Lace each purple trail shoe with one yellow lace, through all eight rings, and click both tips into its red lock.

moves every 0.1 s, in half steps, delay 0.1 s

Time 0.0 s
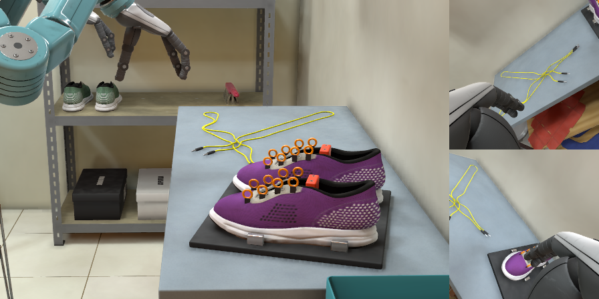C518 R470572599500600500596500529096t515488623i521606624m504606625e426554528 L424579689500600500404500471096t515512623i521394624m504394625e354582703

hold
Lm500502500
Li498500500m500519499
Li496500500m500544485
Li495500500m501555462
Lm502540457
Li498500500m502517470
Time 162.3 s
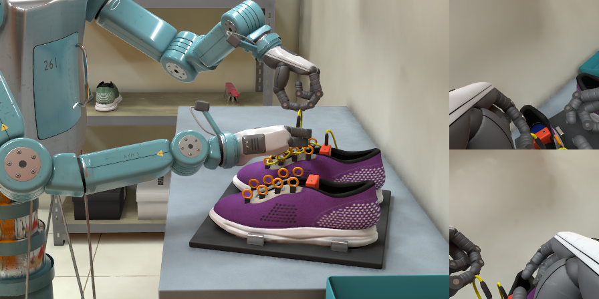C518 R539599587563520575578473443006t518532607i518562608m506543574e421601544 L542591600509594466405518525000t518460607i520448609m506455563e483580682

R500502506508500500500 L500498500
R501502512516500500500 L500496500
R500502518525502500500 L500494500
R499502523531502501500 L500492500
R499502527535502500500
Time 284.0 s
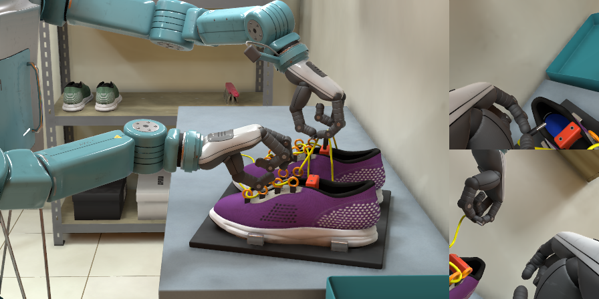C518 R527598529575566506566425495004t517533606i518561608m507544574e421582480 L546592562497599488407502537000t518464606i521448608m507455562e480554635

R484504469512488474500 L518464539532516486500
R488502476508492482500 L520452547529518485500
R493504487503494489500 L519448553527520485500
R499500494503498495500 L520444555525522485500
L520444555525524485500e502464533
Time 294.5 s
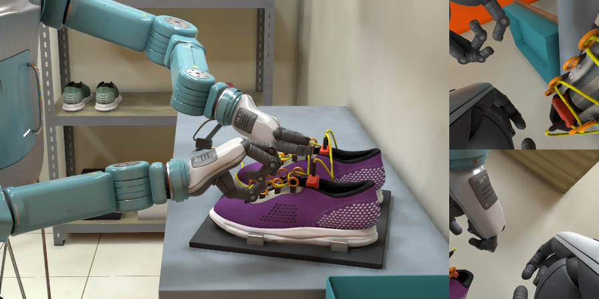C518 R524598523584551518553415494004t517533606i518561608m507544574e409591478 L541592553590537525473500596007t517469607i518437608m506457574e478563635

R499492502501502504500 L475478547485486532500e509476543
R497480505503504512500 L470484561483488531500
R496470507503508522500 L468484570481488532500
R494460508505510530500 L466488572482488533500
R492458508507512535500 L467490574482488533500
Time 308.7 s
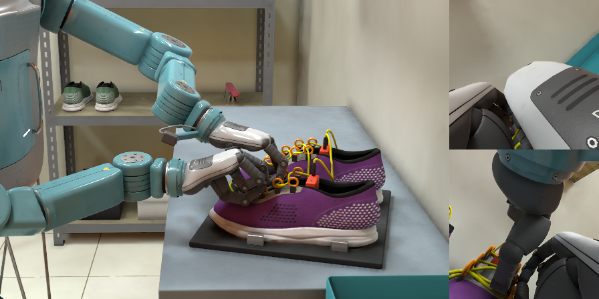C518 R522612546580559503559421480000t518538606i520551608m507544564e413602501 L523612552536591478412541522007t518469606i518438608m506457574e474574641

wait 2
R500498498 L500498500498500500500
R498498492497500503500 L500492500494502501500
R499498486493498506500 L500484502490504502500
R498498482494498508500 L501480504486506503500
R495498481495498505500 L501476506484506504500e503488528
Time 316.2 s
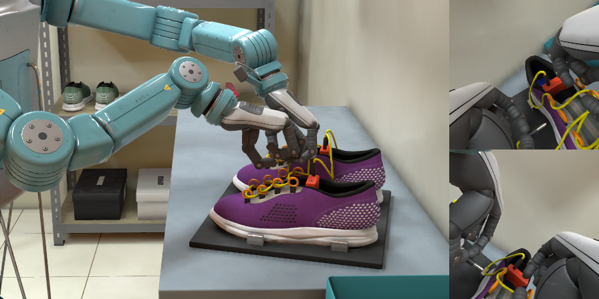C518 R530603554535594503592466479007t518531606i518563608m506543574e437581508 L534609572483595475404489526000t517464606i520448608m507456563e478560652

R501508504 L498504490
hold
hold
hold
R500502500 L499500496504496499500
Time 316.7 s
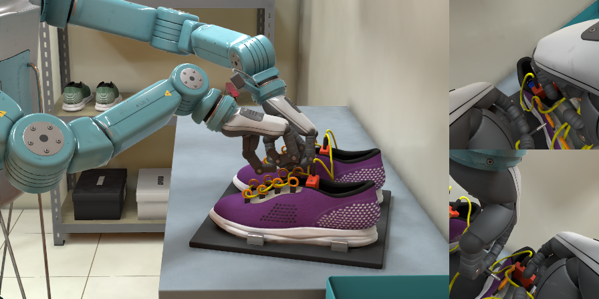C518 R530605555536593503592466479007t518531606i518563608m506543574e437582510 L533610569483595474404490526000t518464606i520448608m507455563e478560650

R503506503 L498500492508494498500
R503508505 L496498484
R502510508500500498500 L495498481504498499500
R501510506499500496500 L496498483502498500500
R501510504499500496500 L496498483
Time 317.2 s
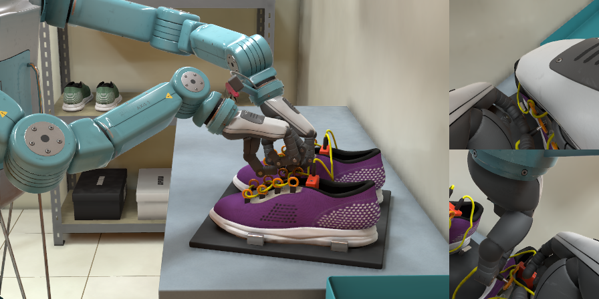C518 R531607556536593502591465479007t518531606i518563608m506543574e437583511 L533610566485596478403490522000t518464606i520448608m507455563e479559646

R500508502 L497498486
R500506502500500498500 L498500490
L499500496
L500500498t501489494
hold
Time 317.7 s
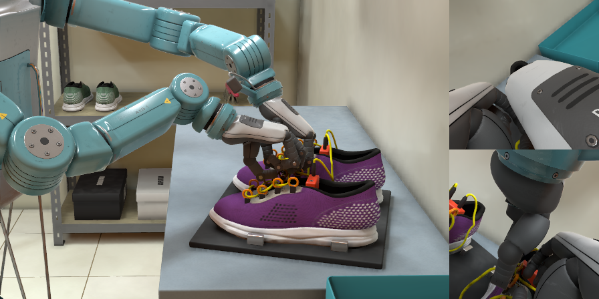C518 R531609557538592502591463479007t518531606i518563608m506543574e436584511 L532610563485596478403490522000t518464606i520448608m507455563e479559644

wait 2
Rt500502500i500497500
Rt500505500i501495500
Ri501495500
Ri501494499
Ri500495500
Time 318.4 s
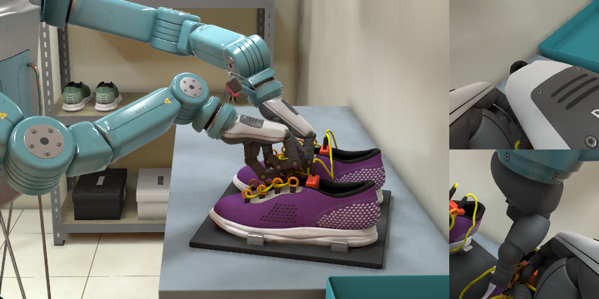C518 R531609557538592502591463479000t518535606i519558608m506543574e436584511 L532610563485596478403490522000t518464606i520448608m507455563e479559644

Rt500501500i500495500
Rt500502500i500495500
Rt500503500
Rt500503500
Rt500499500
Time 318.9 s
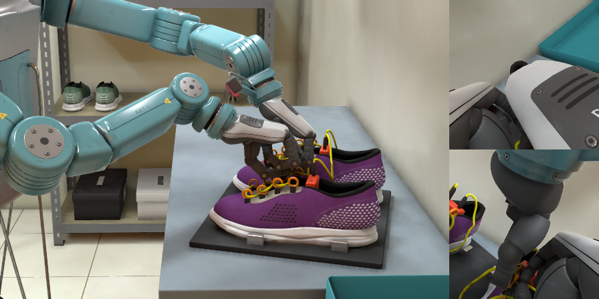C518 R531609557538592502591463479000t518538606i519552608m506543574e436584511 L532610563485596478403490522000t518464606i520448608m507455563e479559644

Rt501503498i501496497m500500499
Rm500500497
Ri501495497
Rt500504498m500500497
Rt500505498i501494497m500500497
Rt500506497m500500497
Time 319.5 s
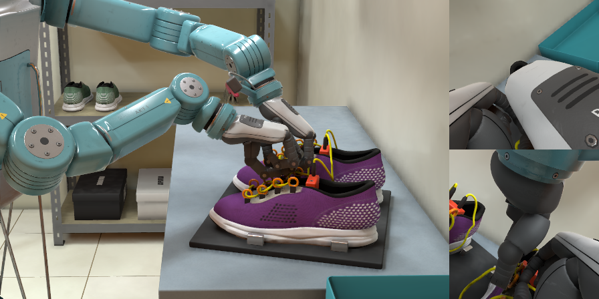C518 R531609557538592502591463479000t518538606i519551608m506543570e436584511 L532610563485596478403490522000t517464606i520448608m507455563e479559644

hold
Rt501507496i502493495m500501498
hold
Rt501508496i501492495m500501498 Lt501490495i501510493m500500501
Lt501495497i500504496m500501504
Rt501509495i500490493m500500498 Lt500502501i499495499m500502508
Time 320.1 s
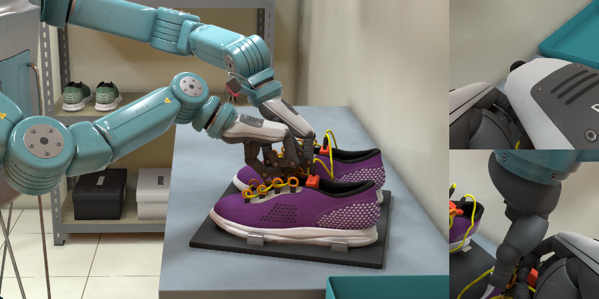C518 R531609557538592502591463479000t518538606i520551608m506545567e436584511 L532610563485596478403490522000t518464606i520448608m507455563e479559644

Lt500505502i499491500m500501510
Rt501511494i502490493m500500498 Lt500506502i498491500
Lt500503500i499494500
Li499498500
Lt500500499
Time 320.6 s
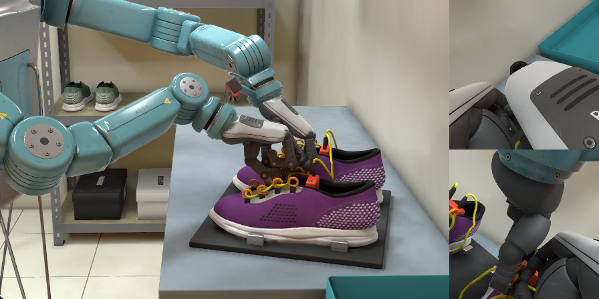C518 R531609557538592502591463479000t518538606i520551608m506545564e436584511 L532610563485596478403490522007t518469608i518438608m507456574e479559643

hold
hold
R500500498 L500500500498500500500
R500500498498500500500i502489492m500501499 L500498500496500501500
R497498495493500504500 L500492502492500500500
R496494491485500508500 L501484504484502500500
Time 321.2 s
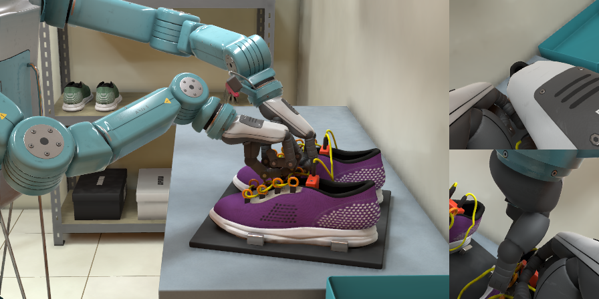C518 R531609556537593500591464480000t518538606i519551608m506545563e437584511 L532609563484596475403490522007t517468607i518437608m507456574e479560645

R497492486480500509500 L500480506477502499500
R496490484475500508500 L500480506473504500500
R497488486475500506500 L500482502474504502500
R497488486474498504500 L499486494476502504500
R497488486476498504500 L499490486477500506500
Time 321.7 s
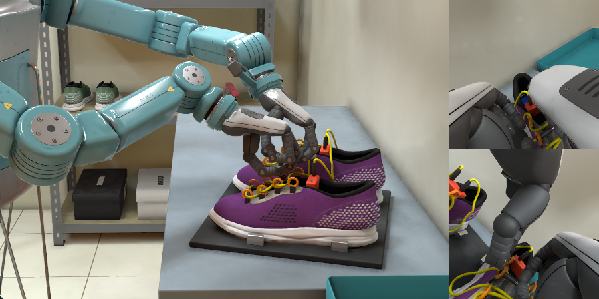C518 R529606552532593483593466487000t518538606i519551608m506545563e439580512 L532604563483589457404494526007t517468607i518437608m507456574e478562652

R496488484480500503500 L497496480479500505500
R496488484487500499500 L497500478481500505500
R496488484492498494500e499494480 L495500479484500502500e498508499
R497490486499494488500 L495498481486498495500
R496490493502490477500 L494496483494494485500
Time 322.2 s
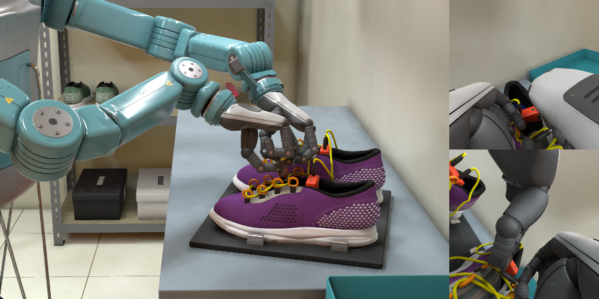C518 R529603548534590471593463493000t518538606i519551608m506545563e440578510 L531603557480580443404495527007t517468607i518437608m507456574e476566653

R495492497505488472500 L492500485499490478500
R495494497506490474500 L492500485500490473500
R497496497503492481500 L493500487501492477500
L495502489501494485500
L498506490500496492500
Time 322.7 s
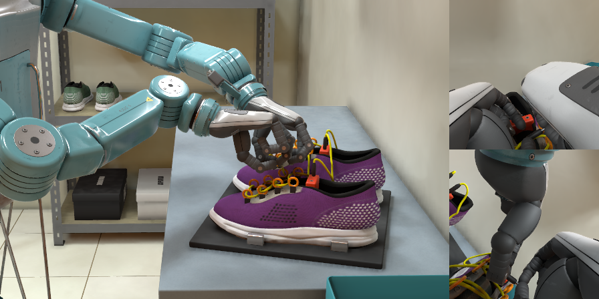C518 R528601547553582478584445499000t518538606i519551608m506545563e435582502 L530603554500581441403515520007t517468607i518437608m507456574e474571653

L499508494
L499506496
hold
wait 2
L500498500t500495500i501505500
hold
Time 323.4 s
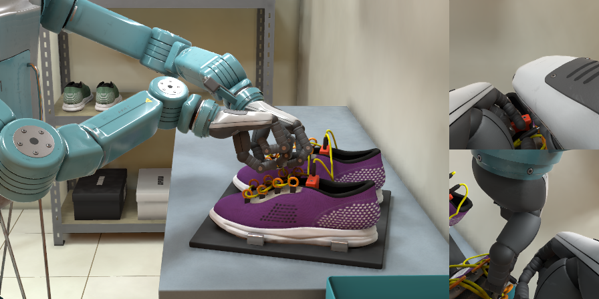C518 R528601547553582478584445499000t518538606i519551608m506545563e435582502 L530604553502581441403516519007t517468607i518438608m507456574e474572652

L500498498i501505500
Li500505500
Lt500504500i500505500
Li500505500
Lt500499499i500502499
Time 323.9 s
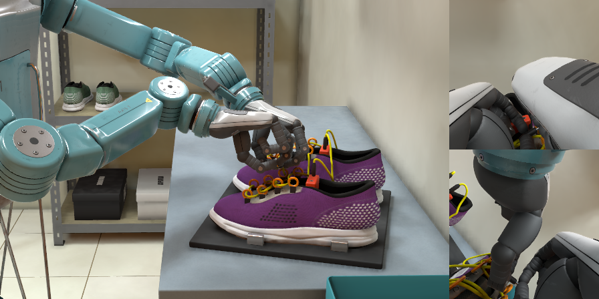C518 R529601547553582478584445499000t518538606i519551608m506545563e435582502 L530604552502581441403516519000t517465607i519445608m507456574e474572652

Lt501495498i501503497m500500498
Lt501492497i501505496m500500497
Lt501494497m500500497
Lt500493497i501506497m500500497
Lm500500497
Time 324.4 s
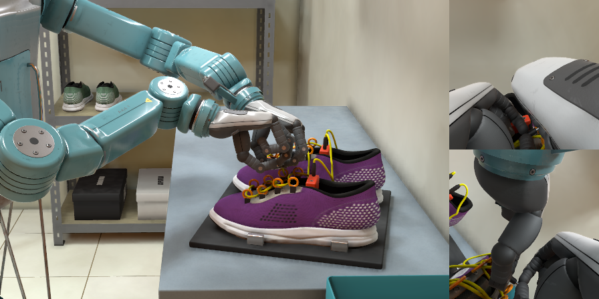C518 R528601547553582478584445499000t518538606i519551608m506545563e435582502 L530604552502581441403516519000t518464606i519447607m507456570e474572652

Lm500500497
Li502507496m500500497
hold
Rt501506497i501494497 Lt501491495i501509494m500500497
Rt500501500i500499500 Lt501490495i500510493m500500497
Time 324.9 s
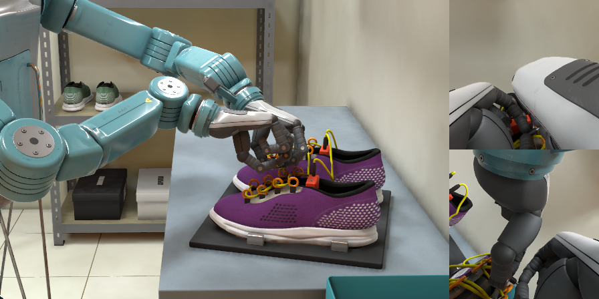C518 R528601547553582478584445499000t518538606i519551608m506545563e435582502 L530604552502581441403516519000t518463606i522447608m507456567e474572652

Rt500499500i500501500 Li499511492m500500497
R502502500t500498500i500502500 Lm500499498
Rt500497500i500503500
Rt500497500i500503500
Rt500492501i499510500m500499504
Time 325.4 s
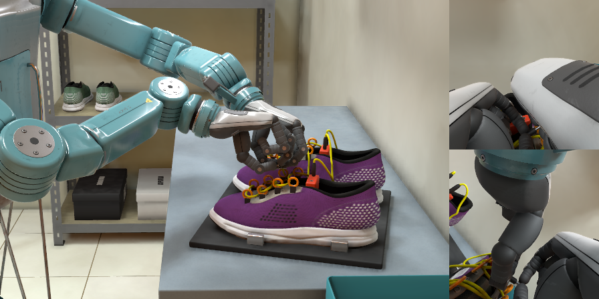C518 R529601547553582478584445499000t518536607i519554609m506545563e435582502 L530604552502581441403516519000t517463606i519447608m507455563e474572652

Rt500494500i499509499m500498507
Rt500497499m500498507
Rm500500506
Rm500500504
Rm500500503
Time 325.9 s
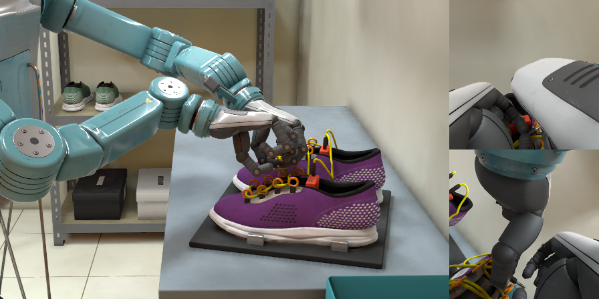C518 R529601547553582478584445499008t518530606i518563608m506544572e435582502 L530604552502581441403516519000t517463606i519447608m507455563e474572652

R499498496
R498494492
R497492486501500498500
R496490484503500497500 L500498500503500497500
R498492484511498493500 L502498500511498493500
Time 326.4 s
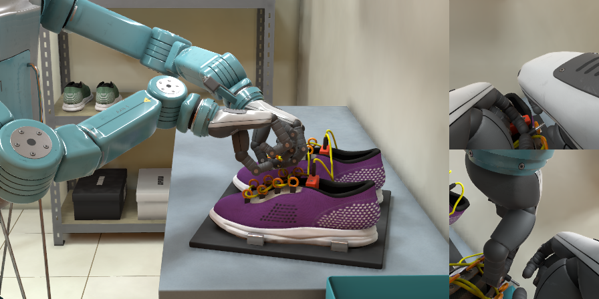C518 R528600545554581478583444499007t518531606i518563608m506543574e434582500 L530604552502581441403516519000t517463606i519447608m507455563e474572652

R502496485517496485500 L504496499519496487500
R505502486524494480500 L504496499524494482500
R505502488528494479500e472520478 L504496501528494479500
R506502492530494478500e473520484 L504496501528494479500
R508502492527494477500 L506496500528492479500
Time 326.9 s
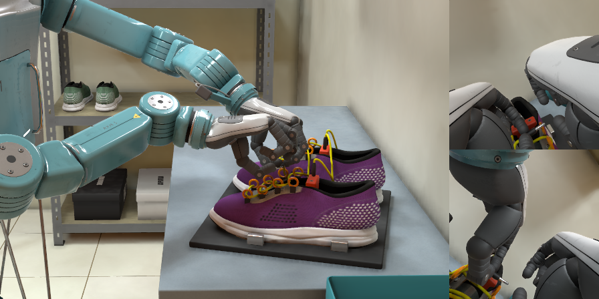C518 R529599542566575496575434490007t518531606i518563608m506543574e429586495 L531603553516589458406526520000t517463606i519447608m507455563e475571648

R508504490527494477500 L506498499530492478500
R506504490529494476500 L506498499530494478500e508484467
R506504490530494478500 L506496499530494478500
R506504492528494479500 L506496500530492478500
R508504492527494477500 L506498500530492478500
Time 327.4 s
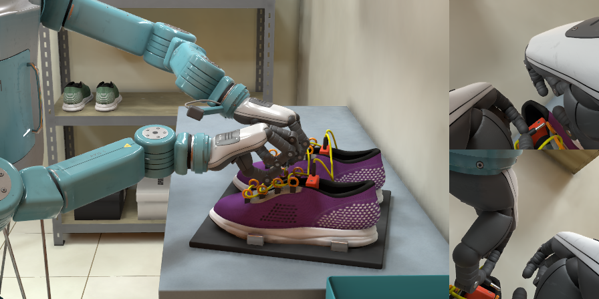C518 R532599541579559517561425476007t518531606i518563608m506543574e421593494 L534602554536592483411539522000t517463606i519447608m507455563e477567640

R508504490529494476500e478530528 L506500499528494481500
R508508492526496479500e484524529 L506500499528494481500
R507510496519496485500e490518527 L506500499526494481500
R503518503512496491500 L504504499519496485500
R501522506 L502510500510498491500
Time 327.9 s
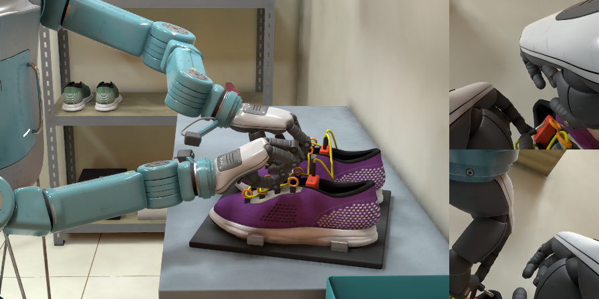C518 R534600540586540531550422462007t518531606i518563608m506543574e416600501 L536602555552585507417549528000t517463606i519447608m507455563e477566631

R502522508 L500512502
R501516506
R501510504 L500504500
hold
Lt502491496
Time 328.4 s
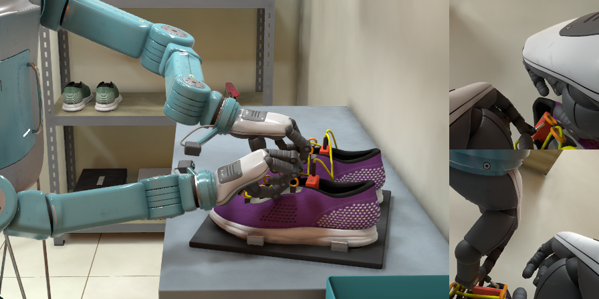C518 R534605541587538532549422461007t518531606i518563608m506543574e416601504 L536604555555583510418550529000t517463606i519447608m507455563e476567629

hold
hold
hold
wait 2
R500500500498502500500 L500502498497502503500
R500502502495502503500 L501504496493506506500
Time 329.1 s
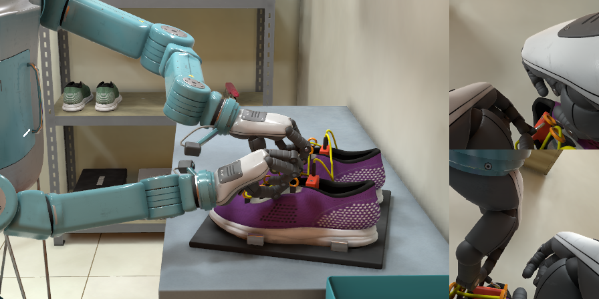C518 R534605541587538532549422461007t518531606i518563608m506543574e416601504 L536604555554583510418550529000t517463606i519447608m507455563e476567630

R500504506490504509500 L502508493486508512500
R500504508486508512500 L504510491483510515500
R502504508483510515500 L503510489482510517500
R502504508481510515500 L501508487480510517500e502498516
R501506506480510517500 L501508487482510517500
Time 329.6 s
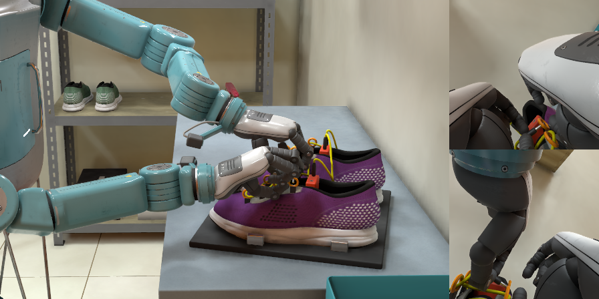C518 R534606542584549522554422467007t518531606i518563608m506543574e417601506 L536606552544589495415544529000t517463606i519447608m507455563e476568634

R501506504482508517500 L501506487483510515500
R501506504485506514500 L500504490486508512500
R500504502490506509500 L499504494491504506500
Rt500500501 L500502498497502503500
L500500500t501489494i502511493
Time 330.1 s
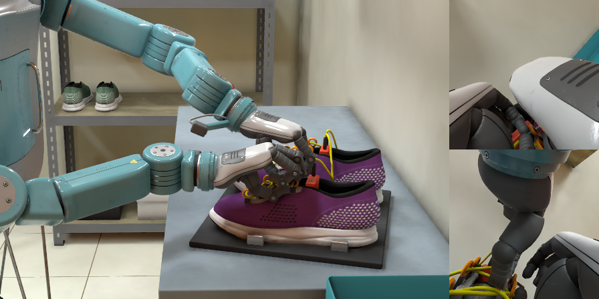C518 R534608543579560510560425473007t518531606i518563608m506543574e419599506 L536607549535592482413539530000t517463606i519447608m507455563e476568636

hold
hold
Lt501491495i501509494
hold
hold
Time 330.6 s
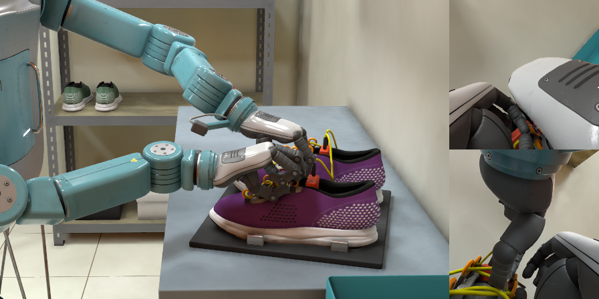C518 R534608543579561509561425473007t517531607i518563608m506543574e419599506 L536607549534592481413538530000t517463606i520447608m507455563e476568636

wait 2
Rt501500500
Rt501502500i500498500
R499500502t500505500i500495500
hold
R499498504i500495500
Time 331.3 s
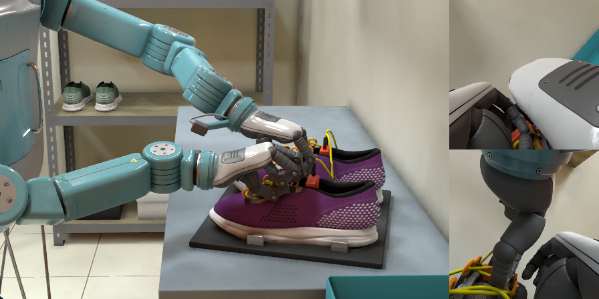C518 R534608543579561509561425473003t517534607i518560608m506543574e419599506 L536607549534592481413538530000t517463606i519447608m507455563e476568636

R499498502i500495500
Rt501501500i501495500
Rt501502500i501495500
Rt501503500i501495500
Rt500503500i500495499
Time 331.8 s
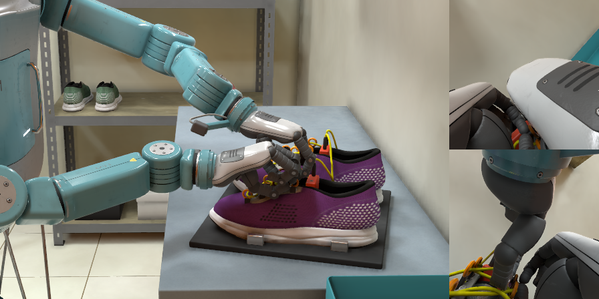C518 R534607543579561509561425473000t517537607i519553608m506543574e419599506 L536607549534592481413538530000t517463606i519447608m507455563e476568636

Rt501504500i500499500
Rt500501499i500498499
Rt501505497i501494496m500500499
Rt501509494i502490493m500500497
Rt502511493i503488492
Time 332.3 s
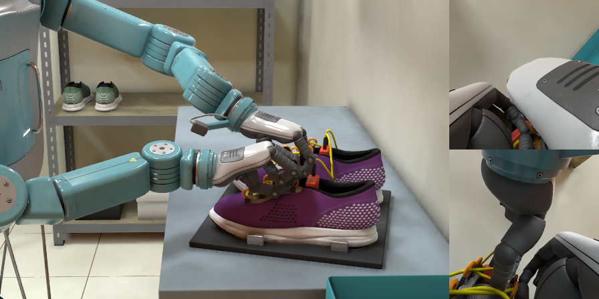C518 R534607543579561509561425473000t517539607i519552609m506543573e419599506 L536607549534592481413538530000t517463606i519447608m507455563e476568636

Rm500500497
Rm500500497
Rm500500497
hold
Rm500500497 Lt502493496i501507495m500501501
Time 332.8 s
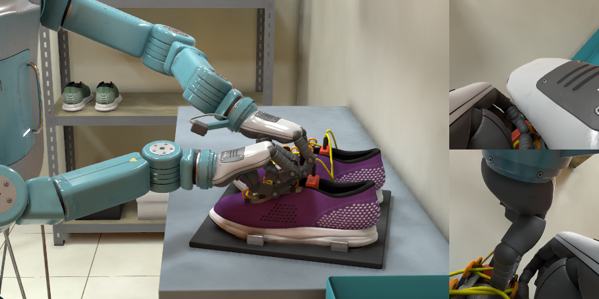C518 R534607543579561509561425473000t517539607i519551609m507543568e419599506 L536607549534592481413538530000t517463606i519447608m507455563e476568636

Lt501498499i500499498m500501505
Rm500500497 Lt501504501i499492499m499502508
Lt500505502i499491500m499501506
Rm500501498 Lt500506502m500500503
Lt500503500m500500502
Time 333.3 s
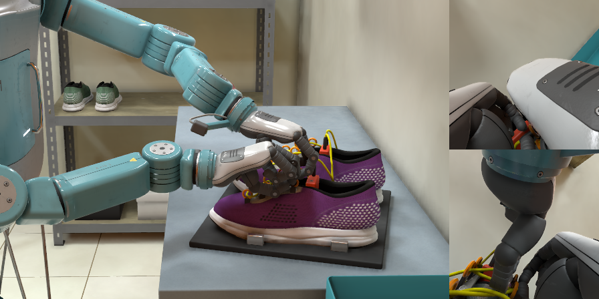C518 R534607543579561509561425473000t517539607i519551609m507544565e419599506 L536607549534592481413538530004t518467607i518439608m506457570e476568636

Lt500501499m500500502
Lm500500502
Lm500500502
Lm500500502
R500500500498500500500
R500500498497500503500 L500498500498500500500
R500498494491500504500 L500490502492500502500
R501498485483500506500 L501482504485498506500
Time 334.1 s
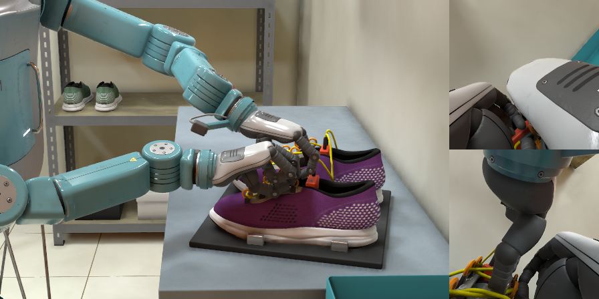C518 R534607543579561509561425474000t517539607i519551609m507544564e419599506 L536607549534592481413539530006t518469607i518438608m506457574e476568636

R500498482481500507500 L501478506481498507500
R497498478485500506500 L503476503479500507500
R495498481491498504500 L502480500481500507500
R495498479495500503500 L498486492485500506500
R495498479496500501500 L496494483488500503500
